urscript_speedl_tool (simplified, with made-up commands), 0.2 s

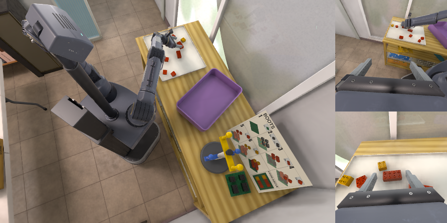R 111 1101 1017, 75 55 37, 44 0 -90, 82. L -548 840 812, 68 62 40, 52 0 -86, 110. Base. Camera 1156, 2 94 35, 100 -2 0

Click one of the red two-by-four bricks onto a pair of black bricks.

right: speedl(in_tool([-0.001, 0.008, 0.000, 0.00, 0.00, 0.00]), a=5)
right: rq_move(64)
left: speedl(in_tool([0.000, 0.000, 0.000, 0.00, 0.00, 0.00]), a=5)
left: rq_move(0)
set_base([0.000, 0.000, 0.00])
